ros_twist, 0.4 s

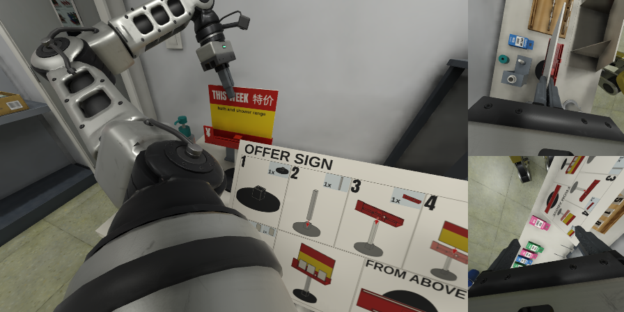R 403 10 355, 0 0 -100, 0 100 0, 110. L 221 533 312, 30 -24 -92, -65 -76 -1, 2. Base. Head 71 36. Camera 69 83 433, 27 77 -58, 94 -33 0

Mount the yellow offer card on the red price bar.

right_twist: {linear: {x: 0.000, y: 0.000, z: 0.000}, angular: {x: 0.00, y: 0.00, z: 0.00}}
right_gripper: {position: 0.110}
left_twist: {linear: {x: 0.000, y: 0.000, z: -0.032}, angular: {x: 0.00, y: 0.00, z: 0.00}}
left_gripper: {position: 0.000}
cmd_vel: {linear: {x: 0.000, y: 0.000}, angular: {z: 0.000}}
head: {pan: 0.00, tilt: 0.00}
